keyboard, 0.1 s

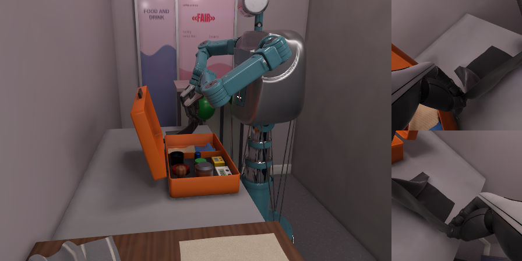R -35 407 1635, 21 98 -6, -97 20 -13, 0, tips 15 40 126, 21 51 126, 4 48 126. L -7 407 1445, 19 97 12, 97 -21 14, 0, tips 14 -39 125, 21 -50 125, 4 -49 126. Base. Camera 1340, 0 31 95, 100 0 0

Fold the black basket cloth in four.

R> d1 f3 l1 L> f4
